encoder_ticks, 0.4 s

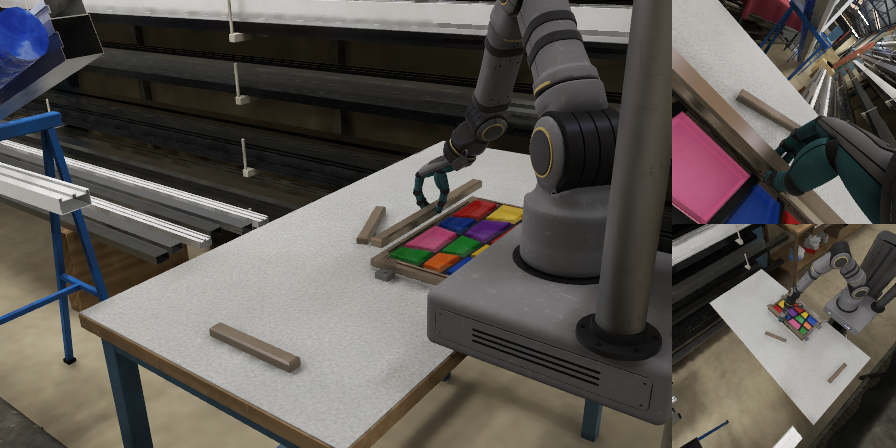R joints 42 35 -3 114 -96 -26 59, 430 -242 64, 0 0 -100, 100 1 0, 19, tips 13 23 104, 18 54 105, 3 55 105. Torso joints 583. Base. Camera -242 851 575, 59 -70 -39, -77 -63 -4
2522,2443,2018,3344,961,1749,2721,19,13,23,104,18,54,105,3,55,105,583,0,0,2048

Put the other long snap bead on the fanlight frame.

2521,2443,2020,3345,965,1751,2718,4,14,36,101,17,44,102,3,50,104,583,0,0,2048
